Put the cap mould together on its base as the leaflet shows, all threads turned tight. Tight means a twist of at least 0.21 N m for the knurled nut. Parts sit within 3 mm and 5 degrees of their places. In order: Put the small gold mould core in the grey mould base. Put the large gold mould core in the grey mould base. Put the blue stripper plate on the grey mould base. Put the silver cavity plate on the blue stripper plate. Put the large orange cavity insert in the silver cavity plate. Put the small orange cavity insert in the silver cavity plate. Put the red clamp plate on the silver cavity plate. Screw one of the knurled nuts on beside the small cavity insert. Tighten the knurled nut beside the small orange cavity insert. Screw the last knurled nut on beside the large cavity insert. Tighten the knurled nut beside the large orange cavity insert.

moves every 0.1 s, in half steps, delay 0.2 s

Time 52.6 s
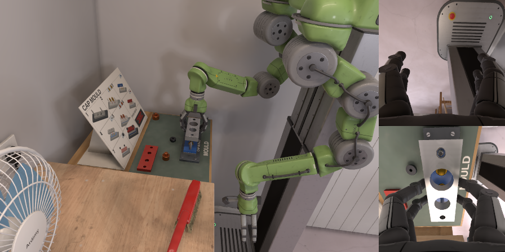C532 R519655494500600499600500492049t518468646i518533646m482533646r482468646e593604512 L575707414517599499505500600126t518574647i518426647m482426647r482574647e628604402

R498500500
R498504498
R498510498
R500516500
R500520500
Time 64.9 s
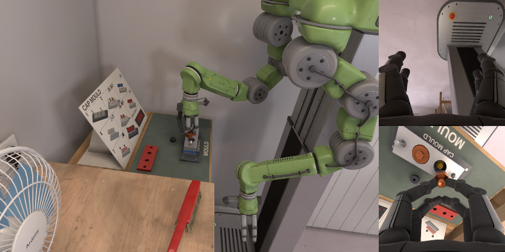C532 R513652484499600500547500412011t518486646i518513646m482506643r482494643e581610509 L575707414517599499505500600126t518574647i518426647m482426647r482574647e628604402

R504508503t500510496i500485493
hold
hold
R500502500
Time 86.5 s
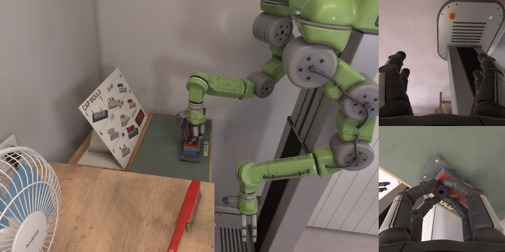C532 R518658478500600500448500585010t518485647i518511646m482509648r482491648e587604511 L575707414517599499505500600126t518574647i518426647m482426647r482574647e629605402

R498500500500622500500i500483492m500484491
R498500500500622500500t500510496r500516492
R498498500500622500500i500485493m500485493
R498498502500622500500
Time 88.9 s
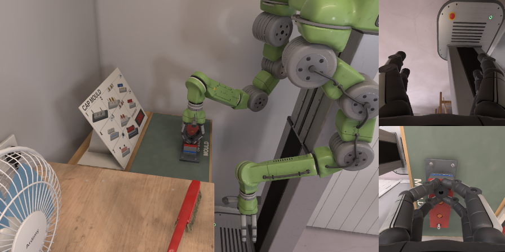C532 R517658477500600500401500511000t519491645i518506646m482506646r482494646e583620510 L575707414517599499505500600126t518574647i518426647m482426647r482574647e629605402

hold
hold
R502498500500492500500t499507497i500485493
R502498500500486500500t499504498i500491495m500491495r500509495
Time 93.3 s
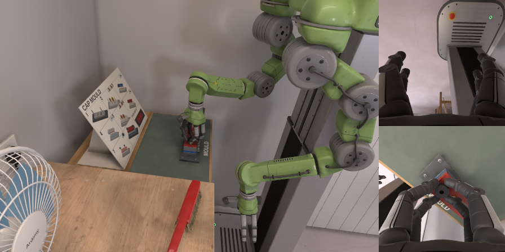C532 R518658477500600500434500575008t518488647i518512647m482511647r482489647e586603511 L575707414517599499505500600126t518574647i518426647m482426647r482574647e629605402

R500500500500618500500t500505498i500494498m500496498r500504498
R498500500500622500500t500509496i500487495m500490495r500509495
R498502502500624500500t500513495i500482492m500484493r500514492
R498500502500624500500r500515492
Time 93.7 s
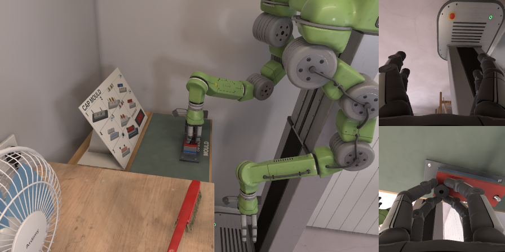C532 R518658477500600500496500600009t518486647i518511647m482509646r482493647e586607511 L575707414517599499505500600126t518574647i518426647m482426647r482574647e629605402

R498498502500622500500
R498498502500622500500i500484493
R498500502500622500500t500510495m500486493
R497500504502622500500
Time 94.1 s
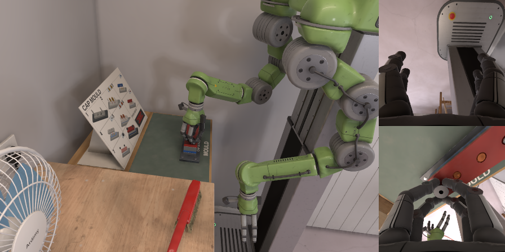C532 R518658477500600500576500565003t519489646i518508646m482506645r482494646e585611511 L575707414517599499505500600126t518574647i518426647m482426647r482574647e629605402

R497498504502622500500
R497500504500624500500
R499500506500622500500
R499498506500622500500e498508498
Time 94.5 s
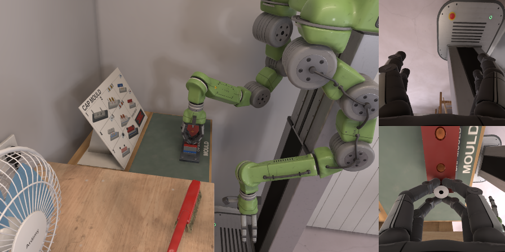C532 R518658477500600500598500482002t519490645i518508646m482506645r482494646e584616510 L575707413517599499505500600126t518574647i518426647m482426647r482574647e629605402

R499500504500622500500
R501500504500622500500e498502500
R501498504500624498500
R501500504500624498500e500496500 Le500500500
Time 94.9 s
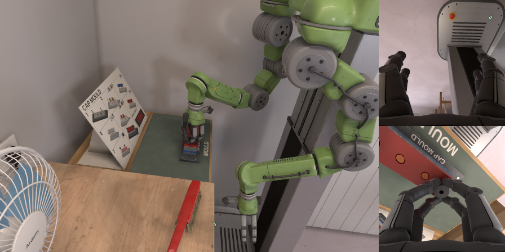C532 R518658477500600500547500412002t519490645i518508646m482506645r482494646e584619510 L575707413517599499505500600126t518574647i518426647m482426647r482574647e629605402

R501500504500622500500
R503498505500622500500
R503498505500622500500
R502500502500622500500
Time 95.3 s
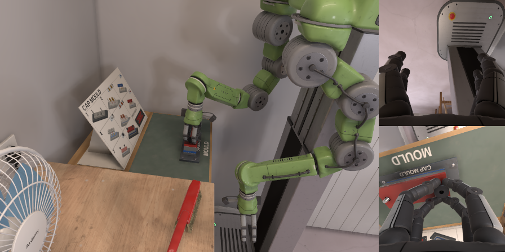C532 R518658477500600500460500408002t520491645i518508646m482506645r482494646e583619510 L575707414517599499505500600126t518574647i518426647m482426647r482574647e629605402

R502500502500622500500
R502498502500622500500
R502498502500622498500
R502500500500614498500
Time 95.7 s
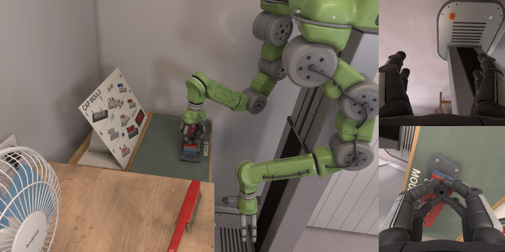C532 R518658477500600500404500474002t520491645i518508646m482506645r482494646e582623509 L575707414517599499505500600126t518574647i518426647m482426647r482574647e629605402

R502500500500574500500
R502498500
Rt499508497i500487494m500488495r500512494
R500498500500500500500t499506498i500489495m500491496r500510495
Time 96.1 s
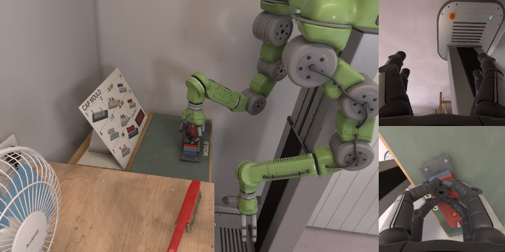C532 R518659478500600500412500547002t520491645i518508646m482506645r482494646e582624509 L575707414517599499505500600126t518574647i518426647m482426647r482574647e629605402

hold
hold
R502500500500494500500t499503498i500494496m500495497r500505497
R502500500500486500500t499498500i500502499m500504500r500496500
R502500500500476500500t499494501i500508500m500510501r500490501
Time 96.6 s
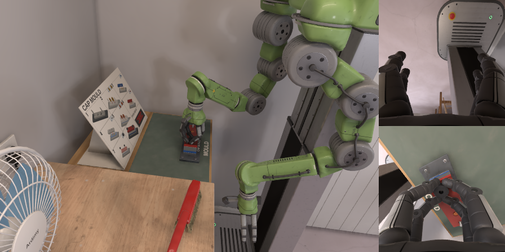C532 R518658478500600500413500549002t519490646i518508646m482506645r482494646e582624509 L575707414517599499505500600126t518574647i518426647m482426647r482574647e629605402

R500498500500462500500t499493501i500508501m500511502r500489501
R502498500500428500500t499493501i500507501m500509502r500490501
R502500502500396500500t500497500m500504500r500495500
R500500500500382500500i500501500m500501500r500499500
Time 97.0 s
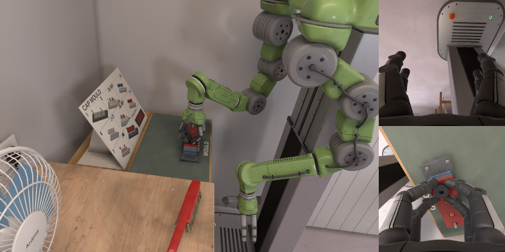C532 R518658477500600500405500532014t519485646i518515646m482514646r482486646e582623509 L575707414517599499505500600126t518574647i518426647m482426647r482574647e629605402

R500500500500380500500t500501500r500501500
R500500500500378500500i500499500
R500500500500378500500
R500500500500378500500
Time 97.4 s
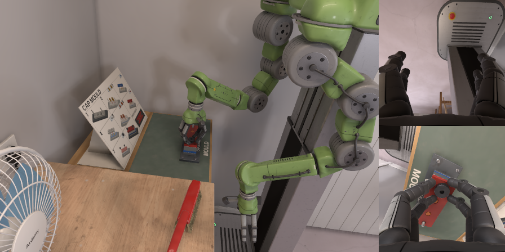C532 R518658478500600500411500454020t518482646i518518647m482518647r482482647e583620509 L575707414517599499505500600126t518574647i518426647m482426647r482574647e629605402

R500500502500378500500
R500500502500378500500
R500500500500378500500
R500500500500378500500
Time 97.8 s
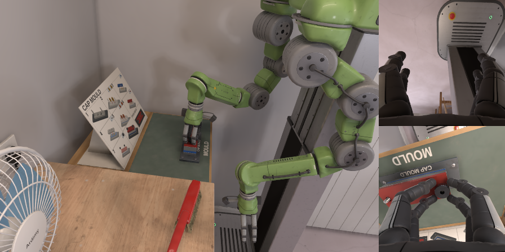C532 R518658478500600500481500402019t518483647i518517647m482518647r482483647e584617510 L575707414517599499505500600126t518574647i518426647m482426647r482574647e629605402

R502500500500378500500
R502498500500378500500
R500498500500378500500
R500500502500378500500
